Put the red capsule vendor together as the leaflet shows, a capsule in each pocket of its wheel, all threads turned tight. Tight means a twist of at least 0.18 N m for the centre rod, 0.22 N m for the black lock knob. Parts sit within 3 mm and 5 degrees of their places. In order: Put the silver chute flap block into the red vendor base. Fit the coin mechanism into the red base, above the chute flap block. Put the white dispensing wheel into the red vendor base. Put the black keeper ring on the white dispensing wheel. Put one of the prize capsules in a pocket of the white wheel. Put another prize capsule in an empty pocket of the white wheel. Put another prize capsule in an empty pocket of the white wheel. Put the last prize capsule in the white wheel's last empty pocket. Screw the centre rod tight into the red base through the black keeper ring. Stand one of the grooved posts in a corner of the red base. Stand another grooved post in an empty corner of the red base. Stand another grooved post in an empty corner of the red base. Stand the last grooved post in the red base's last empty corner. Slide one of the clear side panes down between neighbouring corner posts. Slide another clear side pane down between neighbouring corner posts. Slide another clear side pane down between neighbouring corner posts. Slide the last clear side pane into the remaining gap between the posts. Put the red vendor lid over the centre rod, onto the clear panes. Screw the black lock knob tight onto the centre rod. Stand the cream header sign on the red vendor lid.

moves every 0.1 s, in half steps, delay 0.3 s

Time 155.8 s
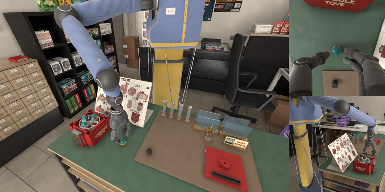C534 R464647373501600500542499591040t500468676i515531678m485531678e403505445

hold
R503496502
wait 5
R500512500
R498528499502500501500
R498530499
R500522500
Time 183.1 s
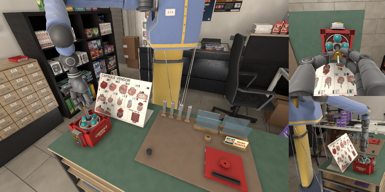C534 R414609394499600501418499557014t500481676i515518678m485516678e373477483

R500494500502596501500
R499494502502596501500
R499494502500598500500t500516493i500487495m500489495
R499494504500598500500
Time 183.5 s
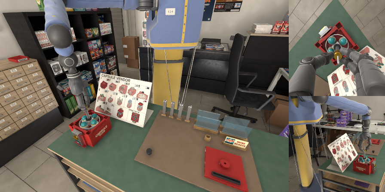C534 R414609394500600502477498597014t500481676i515518678m485516678e373479483

R499494504502598501500e500504500
R499494504502598501500
R501494506502594501500
R501494506500594500500
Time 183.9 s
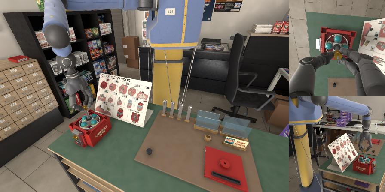C534 R413609394501600503549497587014t500481676i515518678m485516677e372483484

R501494506500594500500e496508507
R501494506500594500500t500517493i500486495m500488496
R504494505502592501500
R504494505502592501500e499506504
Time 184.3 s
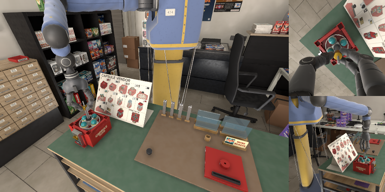C534 R413609394502600502595497532014t500481676i515518678m485516677e371484486

R504494505500594500500
R504494505500594500500
R504494505500594500500t500516494i500487495m500489496
R504494505500594500500e498506503
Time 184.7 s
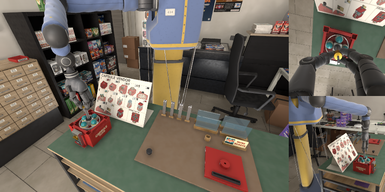C534 R413609394503600501593498462014t500481676i515518678m485516678e370486487

R505494503500592500500
R505494503500592500500
R505494503500594500500t500515494i500489495m500490496
R505494503500594500500t500514494e501508498
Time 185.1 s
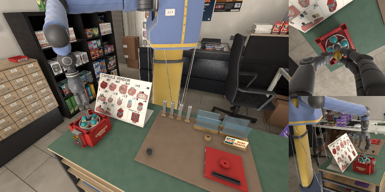C534 R413609395502600499545498411014t500481676i515518678m485516678e370487489

R506494502500594500500
R506494502500588500500i500489496
R504494501500572500500e501506498
R504494501500548500500t500509497i500493498m500494498
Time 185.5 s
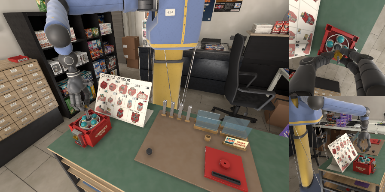C534 R414609395501600498475499403014t500481676i515518678m485516678e369489490

R502494501500514500500t500501500i500499500m500499500
R502494501500484500500t500499500i500501500m500501500
R501494503500460500500t500498500i500502500m500503500
R501496503500438500500t500497499i500504499m500504499e500496500
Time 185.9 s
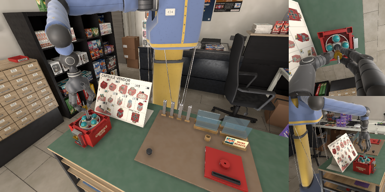C534 R414609395500600499435499424014t500481676i515519678m485517678e370490489

R501496503498420499500
R501496503498412499500t500498500m500502500
R499496502500408500500t500499500m500502500e501492498
R499496502500408500500t500499500
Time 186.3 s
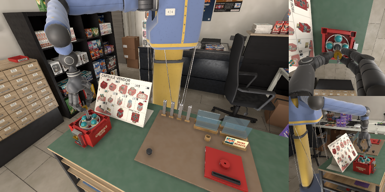C534 R414609395501600499466499406021t500478676i515522678m485520678e370490490

R502496501500408500500t500499500m500502500
R501500503500408500500e503496492
R500496500500408500500
R501494498500408500500
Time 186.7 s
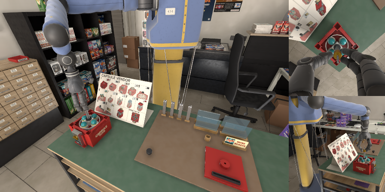C534 R413609395503600499535498406024t500476676i515523678m485522677e369488490

R503496499498406499500e504490486
R502498501497406501500
R503496499499408502500
R503496499500408500500
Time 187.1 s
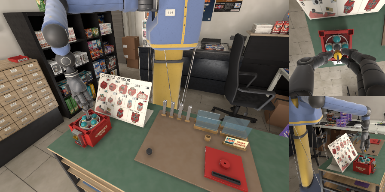C534 R413609395503600501587498452025t500476676i515523678m485523678e370487488

R504496498500406500500e507492483
R503496499500404500500
R504496501498404499500
R506496502498404499500e506492492
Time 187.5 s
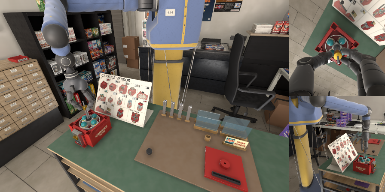C534 R413609394503600502598497521025t500476676i515523678m485523678e371485486

R506496502499404502500
R504496501499404502500
R503496502500402500500e503490492
R505496503500402500500
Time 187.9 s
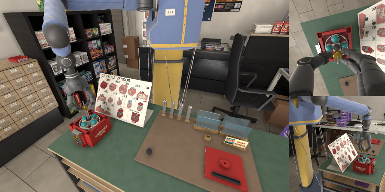C534 R413609394501600503558497581025t500476676i515523678m485523678e372483484

R505496503500404500500
R505496503498404499500e501490498
R505496503498404499500
R505496503500404500500
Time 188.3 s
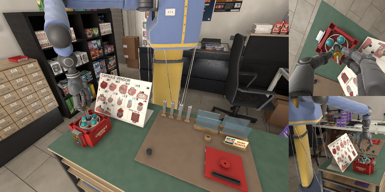C534 R414609394499600503487497599025t500476676i515523678m485523678e373480482

R504496505500404500500
R502496504498404499500e498488503
R501496506498406499500
R501496506500410500500
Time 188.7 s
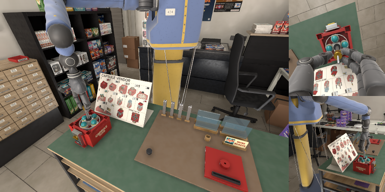C534 R414609394499600501424498565025t500476676i515523678m485523678e373478482

R503500507500420500500
R503496502498434499500t500504500i500496500m500496500
R502496501498454499500
R502496504500472500500t500504500e504494498
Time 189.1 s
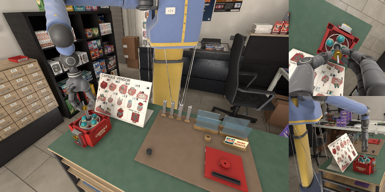C534 R414609395499600500400499500025t500476676i515523678m485523678e373476483

R502496504t500501500i500496500m500496500
Rt500499500i500501500m500496500
R503494502500500500500t500506498i500496499m500496499
Rt500518492i500488495m500489495
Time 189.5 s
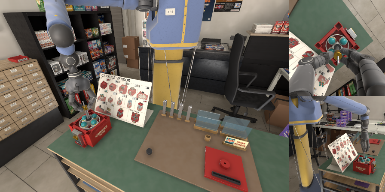C534 R414609395500600499405499469018t500479676i515520678m485520678e372474483

R503498502500506500500t500521491i500485494m500486494
R502498501500524500500t500519492i500485495m500485494
R502498501502548501500i500486495m500486495
R502498501502572501500
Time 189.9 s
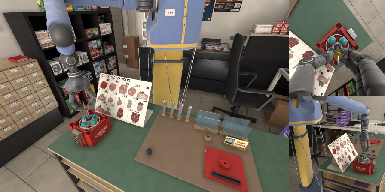C534 R414609395500600499405499470014t500481676i515518677m485518677e372474483

R503498499500586500500t500522491i500484494m500483494e502508494
R502498501500592500500t500524489i500482493m500481492
R502498501500594500500
R500498500502594501500t500523489
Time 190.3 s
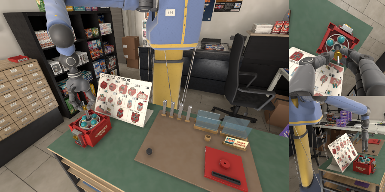C534 R414609394499600500401499512013t500482675i515518677m485517677e373476483

R500498500502596501500m500482492
R502498501499596502500t500521490i500483494m500483493
R501498503499598502500
R501498503500598500500
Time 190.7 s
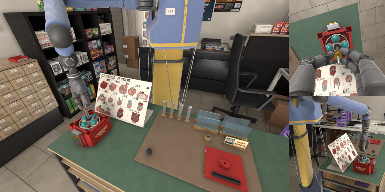C534 R414609394500600502433498574013t500482675i515518677m485517677e373478482

R501498503502596501500e501504496
R501498503502596501500t500520491i500484494
R501498503500598500500m500484494e498506503
R499498504500598500500
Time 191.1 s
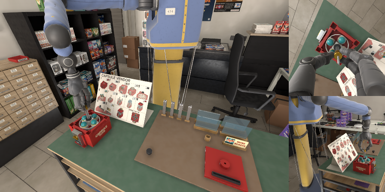C534 R414609394500600502501498600013t500482676i515518677m485517677e372482483

R501498506500596500500
R501498506500594500500
R501498506500594500500e497508505
R502498504500594500500
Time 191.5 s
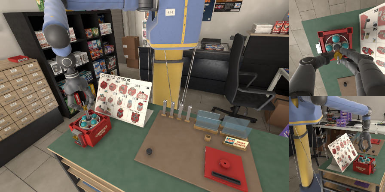C534 R413609394501600502569498572013t500482676i515518677m485517677e372482484

R504498505500592500500
R504498505500592500500
R504498505501594498500
R504498505501594498500e498508503
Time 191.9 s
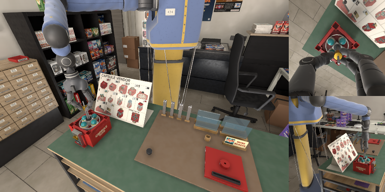C534 R413609394502600501600498509013t500482676i515518677m485517677e371484486

R504498505500592500500
R505498503502592501500
R505498503500594500500e500508500
R505498503500594500500
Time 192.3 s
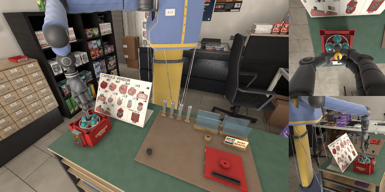C534 R413609395503600500581498442013t500482676i515518677m485517677e370487488

R505498503500592500500
R505498503500592500500e500506500
R504498501500594500500
R504498501502594501500
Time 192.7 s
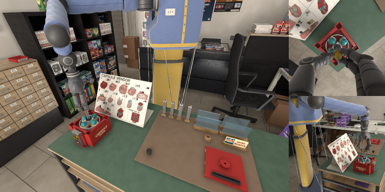C534 R413609395502600499523498403013t500482676i515518677m485517677e370488489

R504498501502582501500
R504498501500566500500t500518492i500485494m500485494
R502498501500538500500t500509497i500493498m500493498
R501498503500506500500t500499500i500500501m500500501
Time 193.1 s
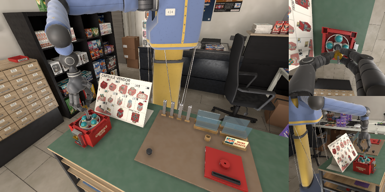C534 R414609395500600499455499411013t500482676i515518677m485517677e370490489

R501498503500476500500t500499500i500502500m500502500e500496500
R501498503500452500500t500498500i500503500m500503500
R501498503500432500500t500498499i500503499m500503499
R501498503500416500500e500496500
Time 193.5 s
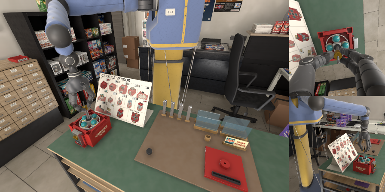C534 R414609395500600499438499422016t500480676i515519678m485518678e370491489

R499496502498408499500i500501500
R499494502498408499500t500499500m500502500
R501496503500408500500t500499501e501492498
R502496501500408500500t500498501i500501500
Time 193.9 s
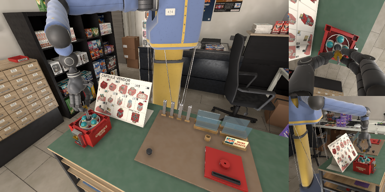C534 R414610395501600499488499401021t500478675i515522677m485521677e370490489

R501496498500408500500m500501501
R500498500500408500500e504492491
R500496500498408499500
R503494499498406499500
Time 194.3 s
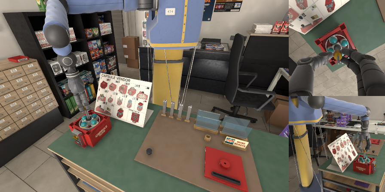C534 R413610395503600500556498417023t500477676i515522678m485522677e370488489

R503496499499408502500
R503496499499408502500e506490487
R503496499500406500500
R503496499500404500500
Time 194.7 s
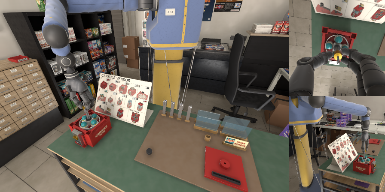C534 R413610395503600501596497474024t500476676i515523678m485523678e370486488

R504498501500404500500
R504498501498404499500e503490488
R504496501498404499500
R506494502499404502500
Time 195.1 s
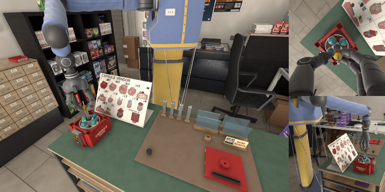C534 R413609394502600502590497544024t500476676i515523678m485523678e371484486

R506496502499404502500e505494489
R505498503500404500500
R503496502500404500500e503488492
R505496503498404499500
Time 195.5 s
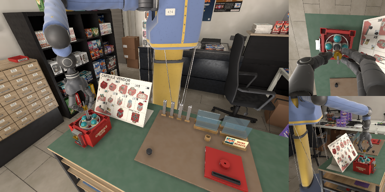C534 R414609394501600502536498593024t500476676i515523678m485523678e372482484

R505496503498404499500
R504498505500404500500e506494492
R505496503500402500500
R505494503500402500500
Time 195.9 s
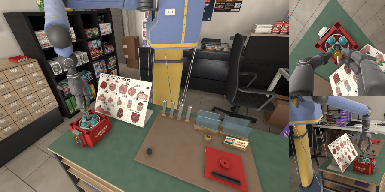C534 R414610394500600502464498593024t500476676i515523678m485523678e373480483

R503496507500404500500e501488498
R501498506498404499500
R502496504498410499500
R502496504500424500500
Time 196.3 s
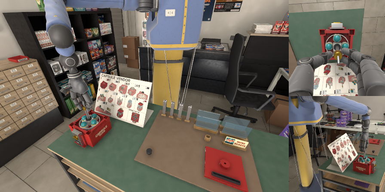C534 R414609394499600501410498544024t500476676i515523678m485523678e373478482

R502496504500442500500t500504501i500496501m500495500e502494497
R502496504500462500500
R502496504500480500500t500504500i500496500m500494500
R502498504500492500500t500501500i500499500m500499500
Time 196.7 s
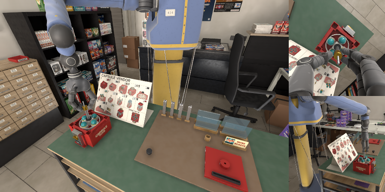C534 R414609395499600500402499482024t500476676i515523678m485523678e373476483

Rt500509496i500493497m500493497
Rt500517493i500487495m500488495
R502496501t500521491i500484494m500485494
R502494501500514500500t500520491i500484494m500485494
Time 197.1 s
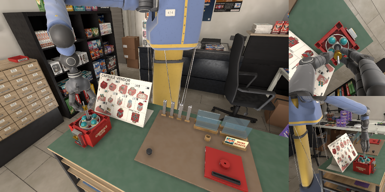C534 R414610395499600500405499469018t500479677i515520678m485519679e373475483

R502494501498536499500t500520491i500484494
R503494499498558499500
R503494499500578500500i500485494m500487495e502506494
R503494499502590501500t500519491
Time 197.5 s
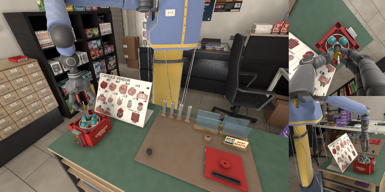C534 R414610395500600500403500476013t500481676i515518677m485516677e373475483

R501496498501594503500
R501494498499594502500
R500494500500594500500e501512498
R500494500500594500500
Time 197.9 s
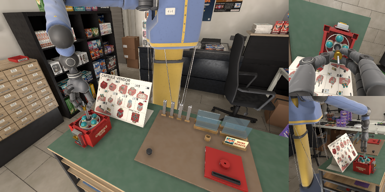C534 R415610394499600501407499536013t500482676i515518677m485516677e373476482

R500494500499594502500
R499496502500596500500
R499494502500598500500
R499494502502598501500e501502496
